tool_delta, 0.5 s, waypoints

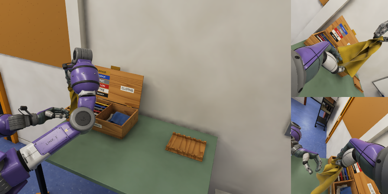R -355 440 954, -9 99 10, -66 -14 74, 0, tips 15 39 125, 21 52 126, 4 50 126, -13 48 122. L -389 603 919, 100 7 0, 0 -9 -100, 22, tips 15 -29 125, 21 -65 125, 4 -66 125, -13 -66 122. Base. Camera 787, 3 46 89, 100 -6 0

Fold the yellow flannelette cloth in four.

R500500500t501512495i499492497m500496498r500501500 L501500523500500500501t500500500i500500500m500500500r500500500 B500500500
